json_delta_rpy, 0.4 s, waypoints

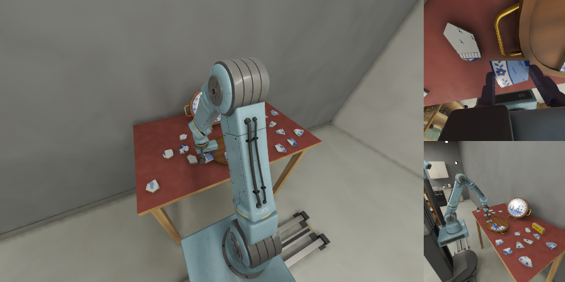R 461 14 61, 0 1 -100, -8 -100 -1, 54. Base. Camera 15 152 625, 66 -29 -69, -40 -92 0

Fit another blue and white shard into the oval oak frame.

{"arm": {"position": {"x": -36.3, "y": -90.7, "z": 0.3}, "rotation": {"roll": -0.5, "pitch": 0.0, "yaw": 38.5}, "grip": 0.71}}
